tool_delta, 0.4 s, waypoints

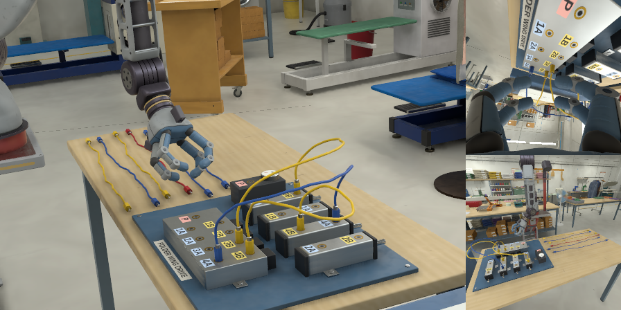R -121 501 1407, 38 71 -59, 72 18 67, 32, tips 18 -24 131, 18 24 131, -18 24 131, -18 -24 131. Base. Camera 661, -2 31 95, 100 7 0

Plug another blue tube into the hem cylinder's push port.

R516499412517512475500t500500500i500500500m500500500r500500500 B500500500
